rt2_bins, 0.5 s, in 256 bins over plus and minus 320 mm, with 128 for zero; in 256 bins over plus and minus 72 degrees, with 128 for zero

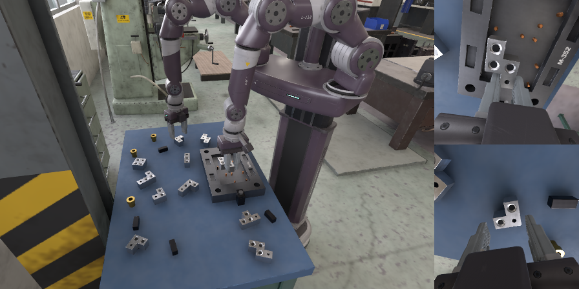R 332 -356 49, 0 0 -100, 100 -1 0, 56. L 349 -6 87, 1 1 -100, -90 44 0, 21. Base. Camera 849 441 649, -56 -59 -58, -73 68 2

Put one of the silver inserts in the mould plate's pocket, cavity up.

0 128 128 128 128 128 128 103 125 125 124 128 128 122 255 128 128 128
